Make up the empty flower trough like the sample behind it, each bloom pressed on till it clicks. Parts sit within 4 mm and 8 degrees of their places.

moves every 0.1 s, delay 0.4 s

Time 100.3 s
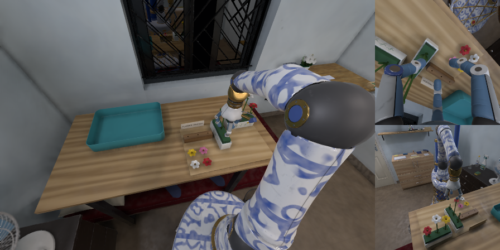C548 R546633361500600500406500465054t500465646i530518646m470518646e548535287

R479527480500505500500
R478528481499504500500
R479526482499504500500
R484520486500503501500
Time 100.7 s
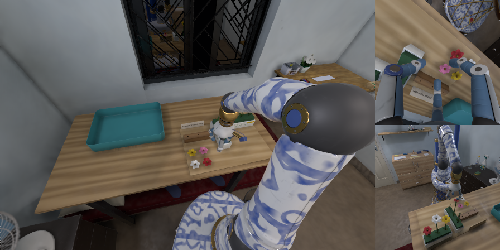C548 R539646350500600500404500471054t500465646i530518646m470518646e546534285

R489513491500502501500
R494506496500501500500
hold
hold
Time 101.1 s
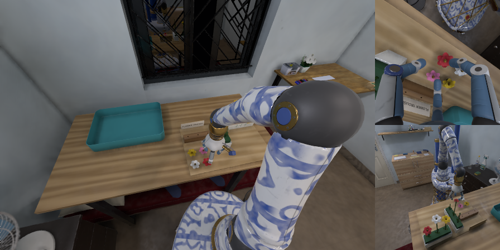C548 R530658342501600500403501477054t500465646i530518646m470518646e544535289

hold
hold
hold
hold
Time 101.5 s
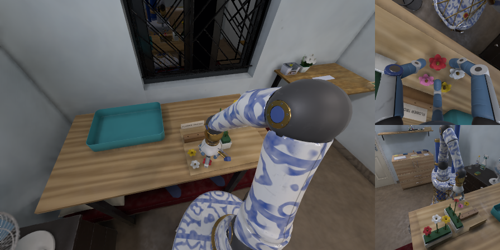C548 R526661340500600500402500479054t500465646i530518646m470518646e543535290

R500504500
R500509500
R499515501
R499517501
R500514500
R500509499
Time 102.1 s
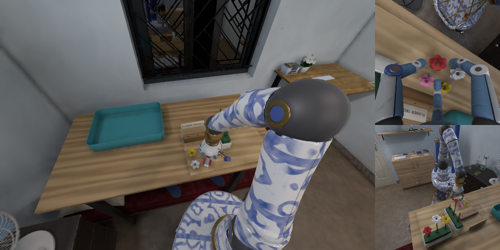C548 R527662340500600500402500479054t500465646i530518646m470518646e543536291

hold
hold
hold
Rt500505500i496498500m504498500
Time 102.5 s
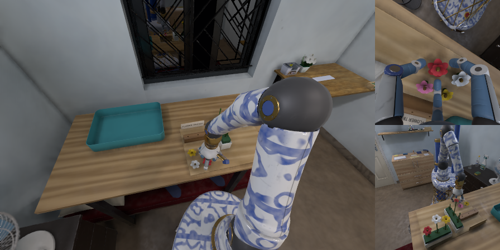C548 R526669340500600500402500479054t500465646i531518646m470518646e543538296

hold
Rt500505500i496498500m504498500
Rt500501500i499499500m501499500
Rt500503499i496497499m504497499
Rt500506498i492495497m508495497
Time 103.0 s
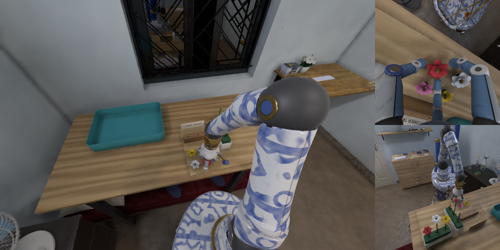C548 R526669340500600500402500479052t500466646i530517646m471517646e543539297

Rt500508498i491495497m509495497
Rt500507498
hold
hold
R500493501
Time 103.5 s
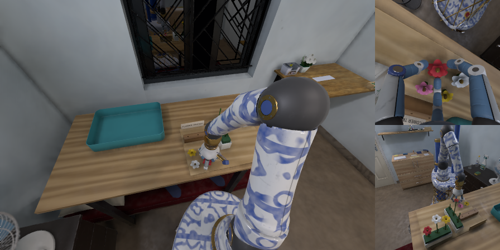C548 R526669340500600500402500479043t500471646i526515646m474515646e543539297

R502484502500500501500
R508474509500497501500
R514467516500493500500
R517466521500490500500
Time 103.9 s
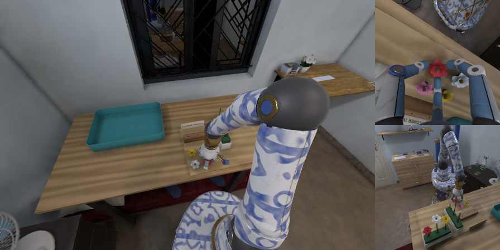C548 R526669340500600500402500479041t500472646i525515646m475515646e543539297

R518468522500488500500
R521467525500487500500
R522466526500487500500
R522466527500488500500
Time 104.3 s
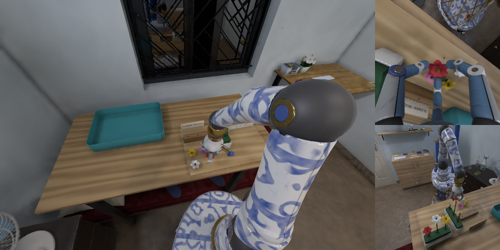C548 R530657345500600500404500473040t500472646i525514646m476515646e545536291

R522466527500487500500
R522468526500487500500
R521469525500488500500
R518474522500488500500
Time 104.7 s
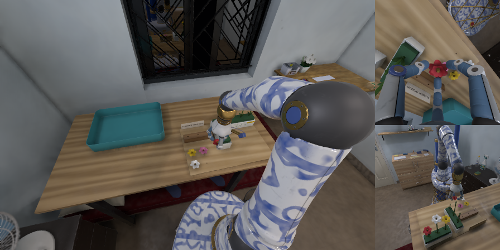C548 R539643355499600500411499455040t500472646i524514646m476514646e548535288

R515481518500489500500
R512491514m506495497
R508499510501498499500
R504502505
